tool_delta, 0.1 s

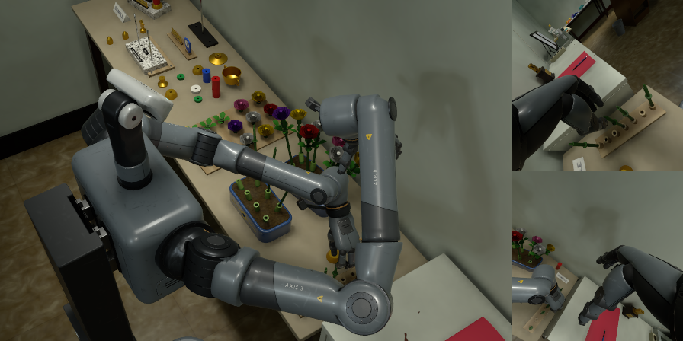R 242 967 877, 0 100 0, 83 0 56, 96, tips 17 -13 122, 29 106 124, 6 107 125, -18 107 121. L 235 1387 890, 0 100 0, -41 0 91, 22, tips 17 -28 124, 25 -66 125, 6 -66 125, -13 -40 66. Base. Camera 2333, 1 76 65, 100 -1 0

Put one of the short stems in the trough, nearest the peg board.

R501500500 L499501518500500500501t500501500i500500500m500499500r500500500 B500500500
